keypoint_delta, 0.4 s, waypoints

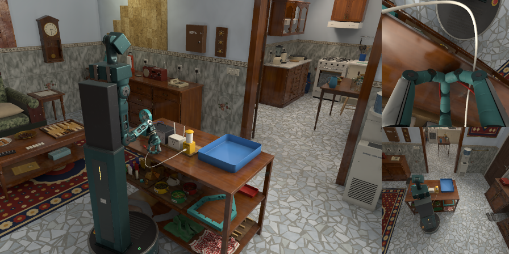R -252 1034 1907, 0 100 1, -79 0 61, 0, tips 0 -9 138, 7 4 137, -7 4 137. Base. Camera 1040, 1 39 92, 100 -3 0

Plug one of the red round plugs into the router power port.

R500497500549501462451501538t500469508i527516509m474515509 B500500500
